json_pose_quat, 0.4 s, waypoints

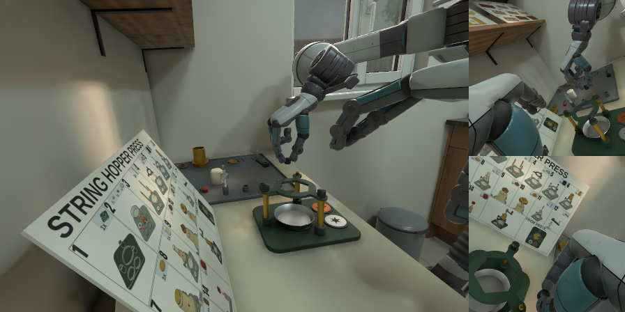R 588 -115 159, 2 -1 -100, 100 5 2, 3, tips 21 41 153, 24 74 155, 9 56 79. L 536 192 234, 26 -36 -90, -51 73 -45, 119, tips 21 14 152, 30 -130 154, 6 -130 154. Base. Camera 742 435 344, -1 -95 -30, -100 4 -7
{"right": {"position": [0.588, -0.115, 0.159], "rotation": [0.008, 0.689, 0.724, 0.004], "gripper": 0.003, "thumb": [0.021, 0.041, 0.153], "index": [0.024, 0.074, 0.155], "middle": [0.009, 0.056, 0.079]}, "left": {"position": [0.536, 0.192, 0.234], "rotation": [0.070, -0.293, 0.928, -0.218], "gripper": 0.119, "thumb": [0.021, 0.014, 0.152], "index": [0.030, -0.130, 0.154], "middle": [0.006, -0.130, 0.154]}, "base": [0.000, 0.000, 0.000]}

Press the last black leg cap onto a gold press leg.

{"right": {"position": [0.565, -0.098, 0.147], "rotation": [0.004, 0.649, 0.761, 0.006], "gripper": 0.000, "thumb": [0.023, 0.055, 0.149], "index": [0.026, 0.060, 0.151]}, "left": {"thumb": [0.021, 0.013, 0.152]}}
